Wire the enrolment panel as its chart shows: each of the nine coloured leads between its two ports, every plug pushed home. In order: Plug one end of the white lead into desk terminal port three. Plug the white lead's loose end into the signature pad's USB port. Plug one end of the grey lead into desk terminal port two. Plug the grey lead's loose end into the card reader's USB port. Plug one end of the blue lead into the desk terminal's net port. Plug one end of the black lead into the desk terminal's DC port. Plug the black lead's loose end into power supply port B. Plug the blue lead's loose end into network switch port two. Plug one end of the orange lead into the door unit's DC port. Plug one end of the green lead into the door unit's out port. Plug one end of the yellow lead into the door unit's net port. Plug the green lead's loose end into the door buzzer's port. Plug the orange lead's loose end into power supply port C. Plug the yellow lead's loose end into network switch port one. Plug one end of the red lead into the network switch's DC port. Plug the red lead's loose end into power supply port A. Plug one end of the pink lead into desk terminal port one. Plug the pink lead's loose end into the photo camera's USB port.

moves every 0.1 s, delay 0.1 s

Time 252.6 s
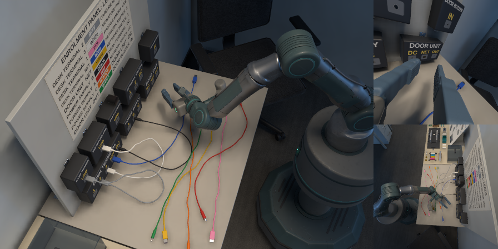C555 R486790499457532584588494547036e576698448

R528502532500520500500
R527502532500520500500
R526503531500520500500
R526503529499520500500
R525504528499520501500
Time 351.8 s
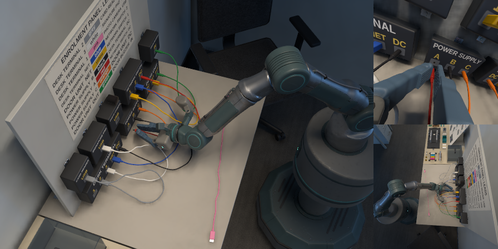C555 R451799455414534538537491592008e570706441

hold
hold
R497498502499503500500
R494497504499506500500
R493498504500506500500
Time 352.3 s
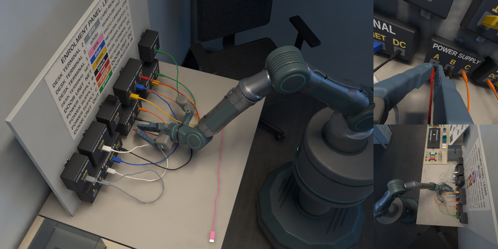C555 R451799456414534539538491592008e569706441

R494498503500504500500
R495498503500502500500
R495497503
R496498503
R496498502
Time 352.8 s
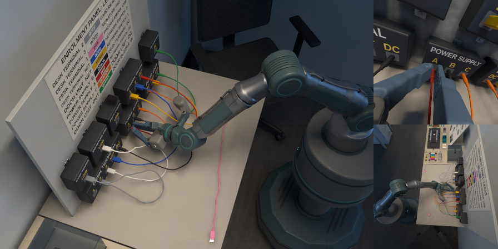C555 R448798457417535544544491589008e567709440

R495498503
R493498503
R492498503
R491498504
hold
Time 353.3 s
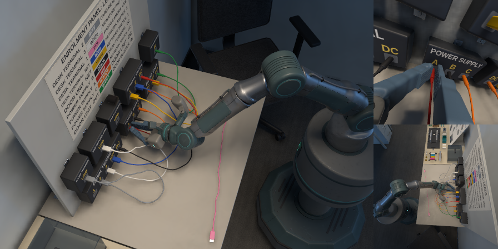C555 R446798458418536544544491589008e567710440

hold
hold
R497498502
R499498501500500501510
R500498501500500501509
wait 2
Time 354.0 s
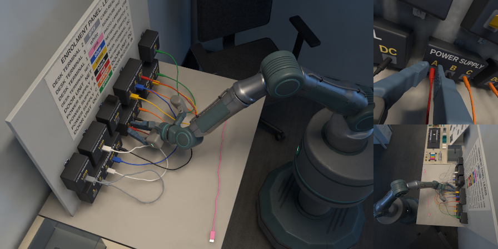C555 R445799458418536544544491589018e566710440

R503496499
R509486496
R517476491500499499500
R529467485500497497500
R536464482500495496500
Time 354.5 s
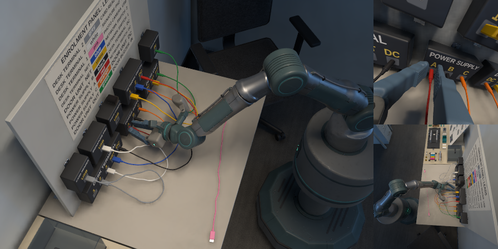C555 R448794456417535544544491590017e570706440

R538459481501493496500
R535458481500492496500
R534460478500491495500
R533467474501489493500
R529480469502486491500
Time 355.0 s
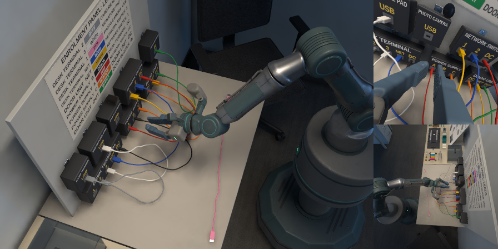C555 R466775446415541533531488594017e591687440

R524493467501484489500
R520505467501483488500
R518509468501483489500
R517512468501482490500
R517512468501482491500
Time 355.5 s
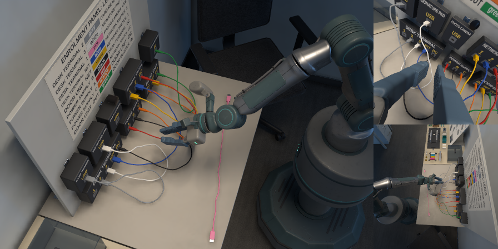C555 R477772429418556512502483598017e603679441

R517512468501481491500
R517512467500481492500
R516511468499481493500
R517511469499481494500
R517510469499481495500
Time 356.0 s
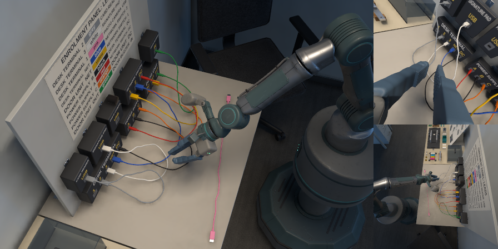C555 R485779412427567486468484593017e605679441

R517510469498481496519
R517509469497480498500
R517508469496480499500
R517507469495480500500
R517508469495480500500
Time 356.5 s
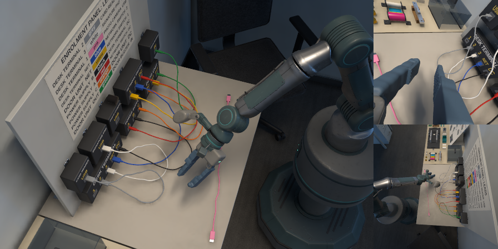C555 R493785396440570461437489577036e603680441

R517508469494480501500
R517507469494481502500
R517505469493481504500
R517505469492482504500
R517505469491482505500
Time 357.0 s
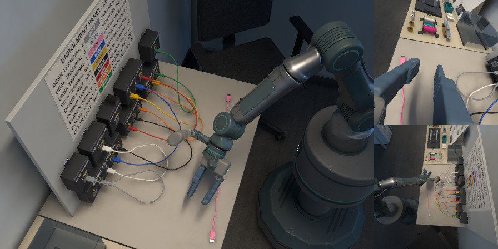C555 R501789379456564437415493552036e596683439

R517506469490483506500
R517507470489484507500
R517508471489485507500
R516512474489486507500
R514516477489488506500
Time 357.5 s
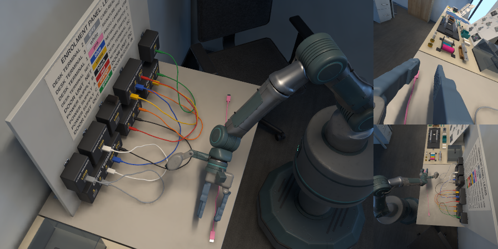C555 R508793363471548417404490527036e587690435

R509519486491492504500
R504519495494496502500
R502512500
hold
R502499500
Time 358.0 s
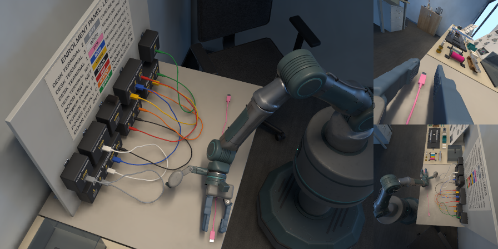C555 R512802357480535409402486516036e576701432

hold
R501500501500500500484
R505504500500499500500
R509509500
R509511499500499500500
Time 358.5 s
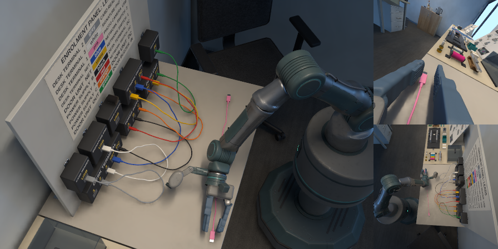C555 R512803357480535409402486516020e576701432

R506509499
R503507500
R502506501
R501505501
R501505500
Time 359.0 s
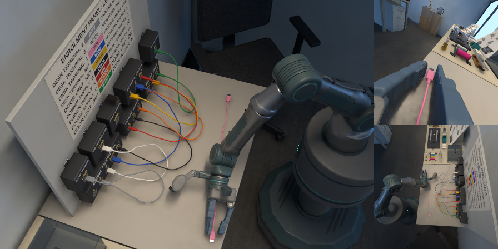C555 R515808357481535408402486515020e574704431

hold
hold
hold
R501501500501500500480
hold
hold
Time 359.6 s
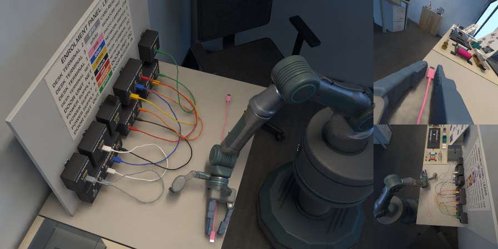C555 R515809357481535408402487515020e573705430

hold
R501499500
R501488500501501501500
R500474501503502501500
R494463502507506500500
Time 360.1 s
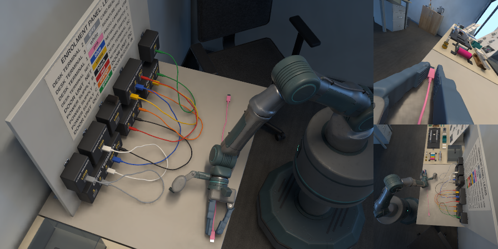C555 R515808357480536409402486516014e574704430

R486463503511510499500
R477470504512513498500
R472480505512515498500
R469486505511517498500
R469486505510518498500
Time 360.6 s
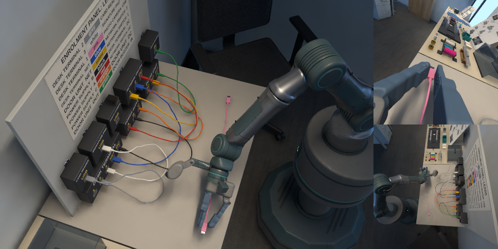C555 R506793358467551421406485530014e588691432

R469486505508519499500
R470486506508519500500
R471487506507519500500
R470485506505520501500
R471486506504520501500
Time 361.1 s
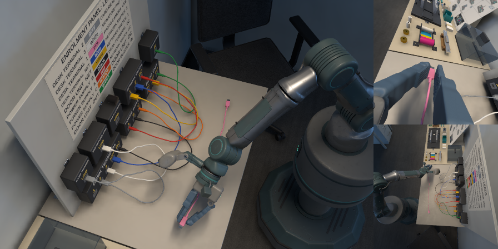C555 R490787361446562443419481556014e592688429

R471486506503520502500
R472485505502520503500
R473485505501520503500
R473485505500519504500
R473485506500519505500
